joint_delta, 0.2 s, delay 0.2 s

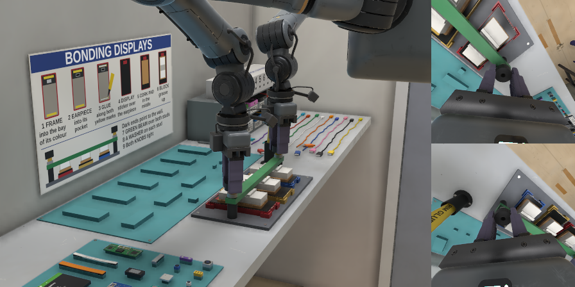R joints 89 38 -113 131 -72 -15 135, 308 -159 76, 0 0 -100, -72 69 0, 32. L joints 101 31 -127 132 -60 -13 -136, 304 157 76, 0 0 -100, -63 78 0, 33. Torso joints 590. Base. Camera -133 1186 476, 40 -87 -27, -91 -42 0

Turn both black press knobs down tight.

R496502505500496498565491 L502498497500503500435490 B500500500
